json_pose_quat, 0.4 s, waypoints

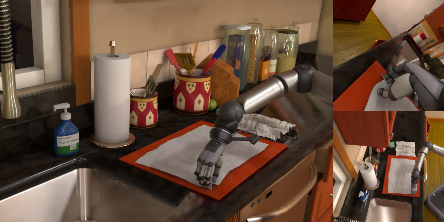R 520 -219 933, 1 0 -100, 74 68 1, 22, tips 12 19 105, 18 55 105, 3 52 105, -10 47 102. Camera 818 771 1487, -16 -93 -33, -99 15 5
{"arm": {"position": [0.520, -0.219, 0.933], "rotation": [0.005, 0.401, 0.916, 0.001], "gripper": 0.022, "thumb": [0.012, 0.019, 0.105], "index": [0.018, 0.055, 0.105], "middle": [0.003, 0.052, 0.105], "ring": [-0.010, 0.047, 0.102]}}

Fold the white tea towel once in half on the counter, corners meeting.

{"arm": {"position": [0.519, -0.220, 0.930], "rotation": [0.002, 0.401, 0.916, -0.001], "gripper": 0.000, "thumb": [0.017, 0.060, 0.086], "index": [0.017, 0.031, 0.096], "middle": [0.004, 0.039, 0.100], "ring": [-0.010, 0.045, 0.102]}}
